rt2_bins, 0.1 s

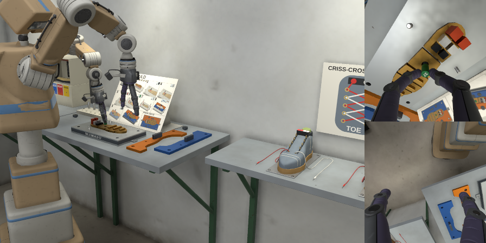R 327 -345 255, 0 0 -100, 0 100 0, 126, tips 0 -74 146, 0 74 147. L 379 163 75, 17 -6 -98, 36 93 0, 11, tips 0 14 146, 0 -13 147. Base. Camera -139 -1639 593, 45 85 -28, 88 -47 0

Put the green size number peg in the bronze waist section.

0 128 128 128 128 128 128 0 128 128 128 128 128 128 129 128 126 130 131 132 255 128 128 128 128 128 128 128 128 128
